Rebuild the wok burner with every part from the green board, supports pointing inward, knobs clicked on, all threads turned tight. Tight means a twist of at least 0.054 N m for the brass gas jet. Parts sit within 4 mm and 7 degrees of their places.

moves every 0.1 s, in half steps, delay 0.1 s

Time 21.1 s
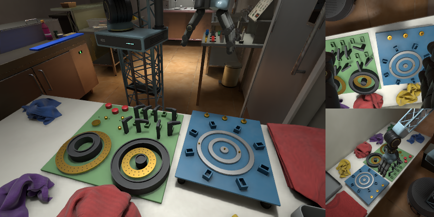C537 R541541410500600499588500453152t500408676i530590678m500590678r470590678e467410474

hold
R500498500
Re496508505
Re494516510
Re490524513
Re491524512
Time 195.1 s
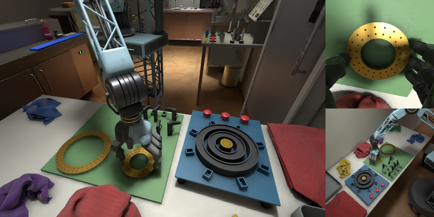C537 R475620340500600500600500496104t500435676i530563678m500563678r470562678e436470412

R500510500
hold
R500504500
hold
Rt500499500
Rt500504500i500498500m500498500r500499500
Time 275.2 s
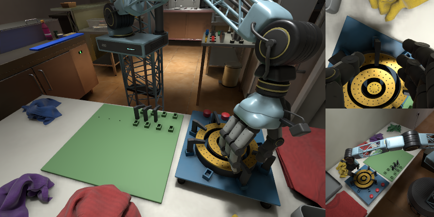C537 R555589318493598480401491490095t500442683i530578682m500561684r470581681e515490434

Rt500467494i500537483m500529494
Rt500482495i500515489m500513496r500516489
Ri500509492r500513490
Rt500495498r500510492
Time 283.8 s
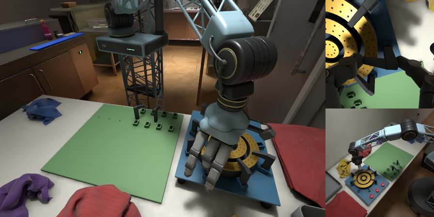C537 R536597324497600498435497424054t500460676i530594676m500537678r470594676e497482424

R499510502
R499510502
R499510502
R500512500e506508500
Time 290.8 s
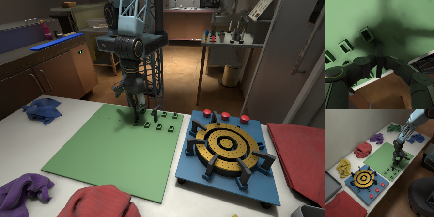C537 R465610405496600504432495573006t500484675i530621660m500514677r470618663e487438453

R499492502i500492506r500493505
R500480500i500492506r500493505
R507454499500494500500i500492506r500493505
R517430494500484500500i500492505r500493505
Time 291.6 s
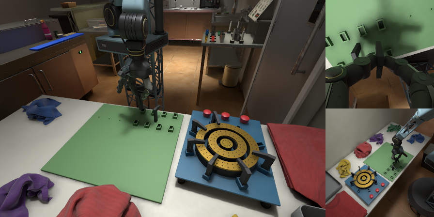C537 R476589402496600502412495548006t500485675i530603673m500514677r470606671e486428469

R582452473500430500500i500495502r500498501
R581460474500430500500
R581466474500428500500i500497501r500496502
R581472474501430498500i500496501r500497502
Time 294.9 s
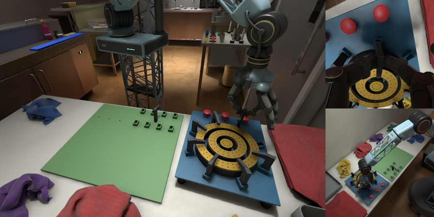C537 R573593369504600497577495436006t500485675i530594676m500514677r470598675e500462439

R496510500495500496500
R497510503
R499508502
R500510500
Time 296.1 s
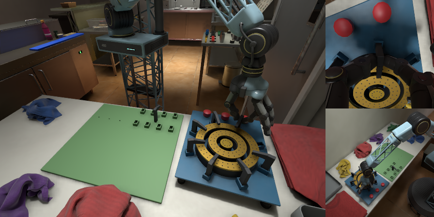C537 R573600369506600495576492436005t500485675i530594676m500514677r470598675e501464438

R500508500
hold
R500498500
hold
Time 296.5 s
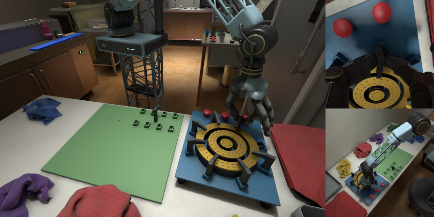C537 R573600369506600494576492436005t500485675i530594676m500514677r470598675e501464438

hold
hold
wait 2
Rt500511496m500481492r500499500
R497498501t500503499m500495498r500499500
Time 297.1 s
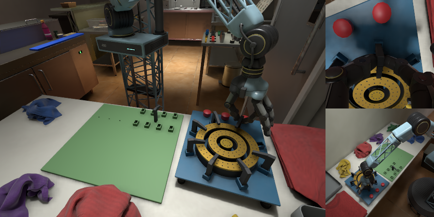C537 R573600369506600495576492436006t500485675i530594676m500514677r470597676e501464438

Rt500499500m500501500r500501500
R498496499r500501500
R500496500t500499500
R500494500m500500499
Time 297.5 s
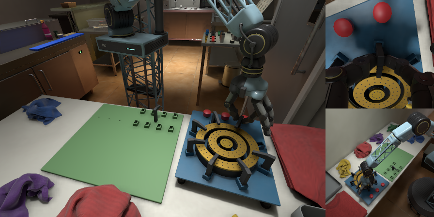C537 R573600369506600495576492436010t500483675i530594676m500516678r470598675e501464438

R499490502t500496499i500504498m500503499r500503498
R500486500t500495499m500504499
R500480500m500503500
R500478500t500498501i500513493m500502501r500512493
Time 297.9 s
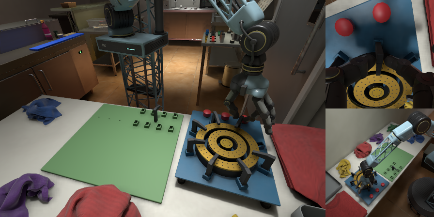C537 R573597369506600495576492436017t500479675i530597674m500519677r470600674e500462439

R499478502t500498501i500518490r500516490
R497484501m500501501r500516489
R498490499i500515490r500513490
Rr500509493
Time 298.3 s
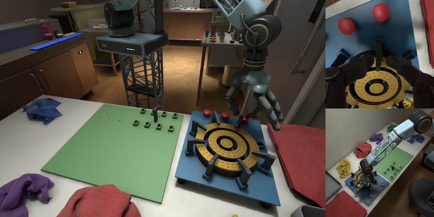C537 R573594369506600494576492436020t500478675i530617664m500521678r470618662e499461440

Ri500507494r500506495
Ri500503497
hold
Rr500501499
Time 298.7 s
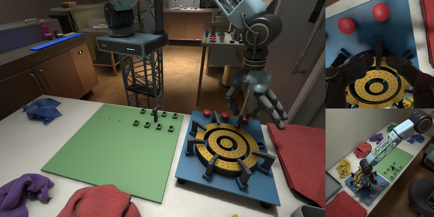C537 R573594369506600495576492436020t500477675i530624658m500521678r470624658e499461440

R499498502t500497500i500501499m500502500
R491490505500502500500t500494500m500505500
R481482510500508500500t500491500m500509500
R459480516500518500500t500489500m500511500
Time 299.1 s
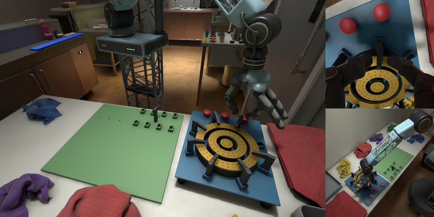C537 R571592370506600494575492434030t500473676i530624657m500526678r470624657e498458441

R441486524500526500500t500488500m500511500
R425494530502532501500t500488500m500511500
R417500536502536501500t500488500m500511500
R412506538502536501500t500488500m500512500
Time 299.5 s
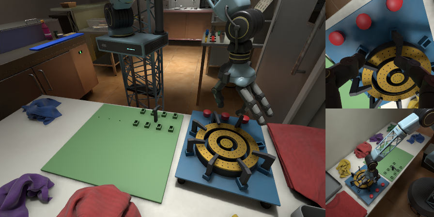C537 R557591376505600494559492420057t500459676i530625657m500539678r470624657e493449446

R412508538501538503500t500488500m500512500
R410510537503538503500t500491500m500509500
R412512536504538501500t500494500
R410514535504538501500
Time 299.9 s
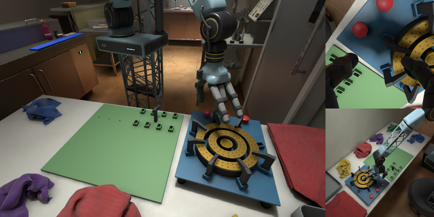C537 R539593383503600494536493407079t500448676i530625657m500551678r470624657e488441451

R412514538502538501500
R413516539501536503500
R413516539502536501500
R410518535504538501500
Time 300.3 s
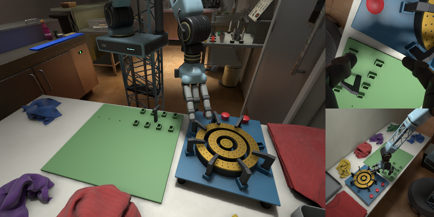C537 R521596391501600494510494401081t500447676i530625657m500551678r470624657e484435455

R410518535504538501500
R412518536502538501500
R416518537502536501500
R419516534502534501500
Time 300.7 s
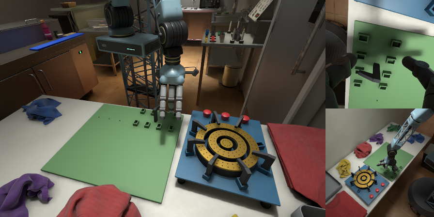C537 R503600399500600496483496402081t500447676i530625657m500551678r470624657e480432456

R431514528502528501500
R448512522502522501500
R458510518502516501500
R472506510502512501500
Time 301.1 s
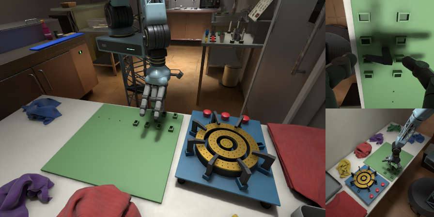C537 R492603404500600497466497406081t500447676i530625657m500551678r470624657e476431456

R484504507
R494502504500502500500
hold
hold
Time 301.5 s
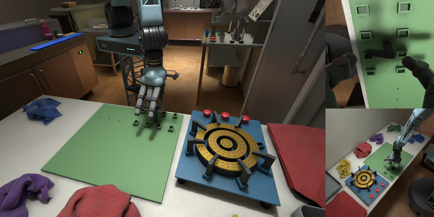C537 R490603404500600497463497407081t500447676i530625657m500551678r470624657e475431456

R500508500t500502500m500498500
R501520498501498503500t500505500m500495500
R499534497
R501540498t500505500m500495500
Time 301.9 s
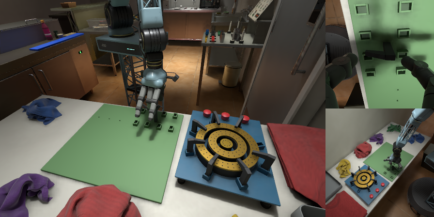C537 R490607404498600498464497407074t500450676i530625657m500548678r470624657e477433453

R500536500t500505500m500495500
R500524500t500505500m500495500
R499512502t500505500m500495500
Rt500505500m500495500
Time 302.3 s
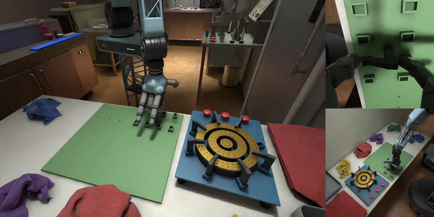C537 R490613404498600498464497407064t500455676i530625657m500542678r470624657e479437449

Rt500505500m500495500
Rt500505500m500495500
Rt500505500m500499500
Rt500505499i500498502m500492498r500498501
Rt500509498i500494505m500483496r500493506
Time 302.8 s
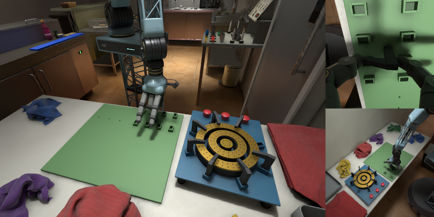C537 R490613404498600497464497407057t500460676i530625657m500540679r470624657e479437449

R500498500t500514497i500493506m500475493r500492506
R500490500i500492506r500492506
R503480499500498500500t500515497i500492506m500476494r500492506
R518462488500488500500i500492506r500492505
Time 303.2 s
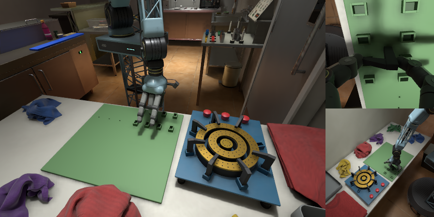C537 R490612404498600498464497407054t500460676i530616663m500537678r470615664e478436450

R538448476500476500500i500492505r500492505
R558440463500462500500i500492505r500492505
R574440456500454500500i500492505r500493504
R580444450500448500500i500492505r500493504
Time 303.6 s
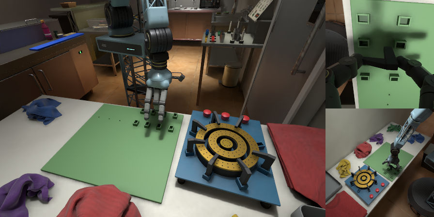C537 R498601399499600497483497401054t500460676i530607670m500537678r470606670e477432455

R583450449500448500500i500492504r500493504e506504500
R585454448499446497500i500494503r500494503e507508492
R586458446499446497500i500495502r500494503e507514483
R586460446500444500500
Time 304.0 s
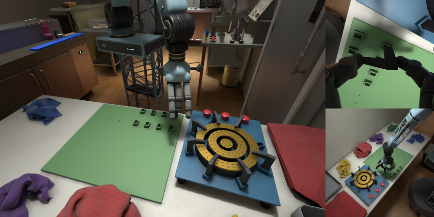C537 R516591388500600497521497402054t500460676i530598675m500537678r470598674e479434453

R586462446500444500500
R589464445499444497500
R587466444499444497500
R588470443499444497500
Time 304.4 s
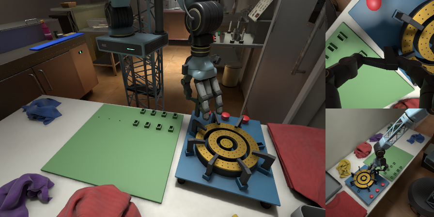C537 R533584377501600498558497418054t500460676i530596676m500537678r470595676e481440447

R591474444498442499500
R591480444498442499500
R591484444501442498500
R592492442501442498500
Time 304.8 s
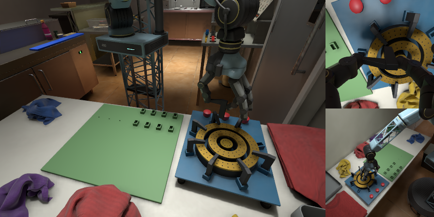C537 R552579365502600498586498449054t500460676i530596676m500537678r470595676e485451438

R592500442499442497500
R591514446499444497500
R585528450499448497500
R567544458499456497500
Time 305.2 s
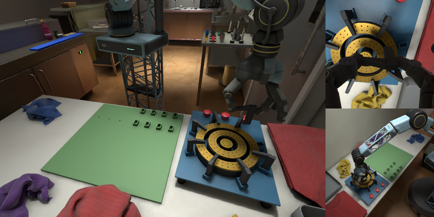C537 R571580353502600500599498487054t500460676i530596676m500537678r470595676e494471428

R549554468498468499500
R531552482496480499500
R516546493
R505532498499496497500
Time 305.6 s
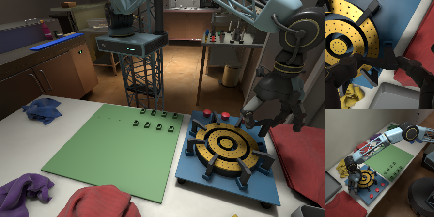C537 R580591347502600500600498508054t500460676i530596676m500537678r470595676e500486424

R500518500
R500508500
hold
hold
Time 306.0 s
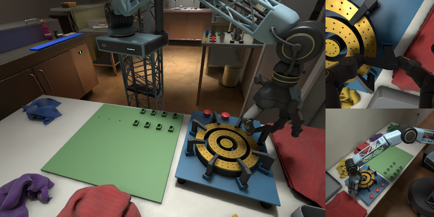C537 R581595347503600500600497509054t500460676i530596676m500537678r470595676e500488424

R498496499
hold
hold
R499500502
R499504502499500502500
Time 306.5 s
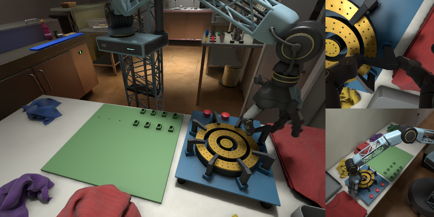C537 R580595347503600500600497509054t500460676i530596676m500537678r470595676e500488423

R499508502
R500510500499502502500
R500510500
R500510500
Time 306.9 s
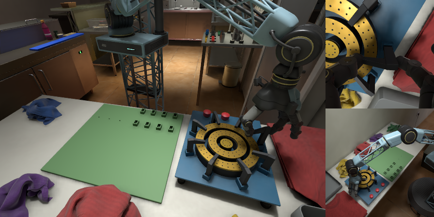C537 R580597347502600500600498508054t500460676i530596676m500537678r470595676e501489424

R499510502
R497510501
R497510501
R497510501
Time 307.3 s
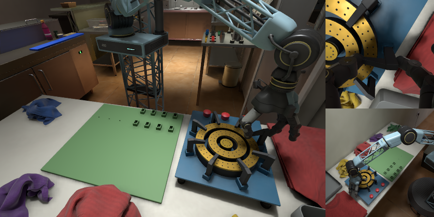C537 R580599347502600500600498508054t500460676i530596676m500537678r470595676e501490423

R497512501
R498512499
R498510499
R500510500
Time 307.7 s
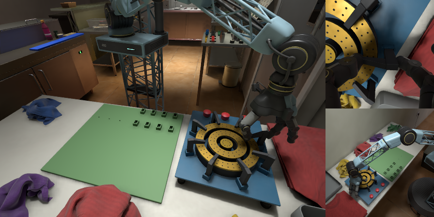C537 R580602347502600500600498508054t500460676i530596676m500537678r470595676e501492423

R499506502
hold
R500498500
hold
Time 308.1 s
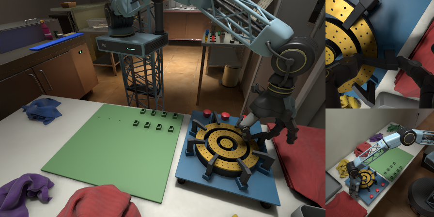C537 R580603347502600500600498508054t500460676i530596676m500537678r470595676e501492423

hold
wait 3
R497500501t500510498i500499500m500485497
R497498501t500502500i500499500m500496500
Rt500499500i500501500m500501500
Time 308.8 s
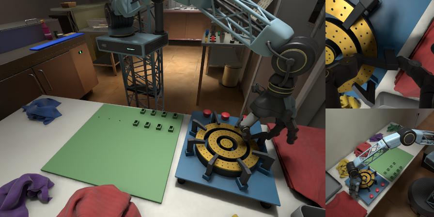C537 R580602347502600500600498508055t500460676i530595676m500538678r470595676e501492423

R500496500i500501500
R500496500t500499500
R500494500t500499500m500500499
R499486502t500496500m500503500
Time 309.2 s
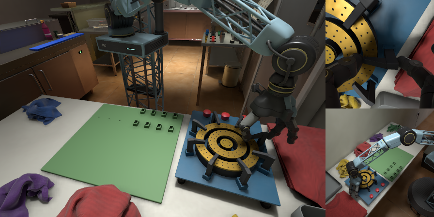C537 R580602347502600500600498508058t500458676i530596676m500540678r470595676e501492423

R499474502t500492500i500512494m500507500r500512494
R499454502t500490500i500517491m500510500r500520489
R498440499t500489500i500516490m500511500r500520488
R498424499t500490500i500514490m500510500r500516489
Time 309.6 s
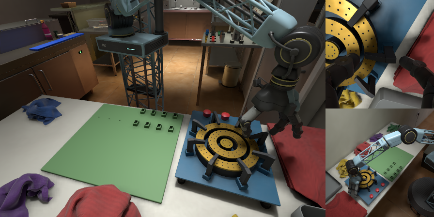C537 R580594347502600500600498508077t500449676i530611668m500549678r470612667e500487424

R500416500i500513490m500506500r500511491
R500412500i500510492r500507494
R500412500r500504496
R498420499i500502498
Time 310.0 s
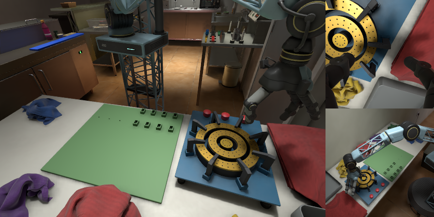C537 R580577347502600499600498508089t500443676i530623658m500555678r470623658e499480426

R497430501
R499450502r500501499
R500464500
R500482500
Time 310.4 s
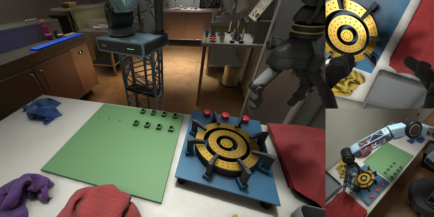C537 R580565347502600499600498508089t500443676i530624657m500555678r470624657e498476428

hold
hold
hold
hold
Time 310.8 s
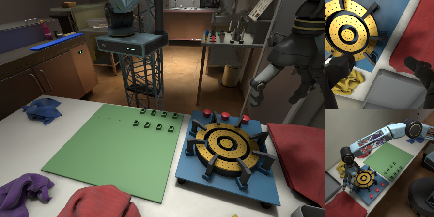C537 R580564347502600500600498508089t500443676i530624657m500555678r470624657e498476428

hold
hold
hold
hold
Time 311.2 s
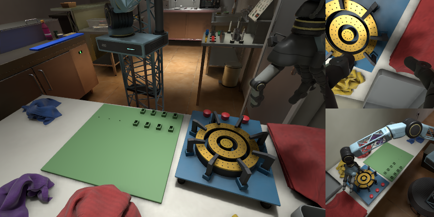C537 R580564347502600500600498508089t500443676i530624657m500555678r470624657e498476428

done
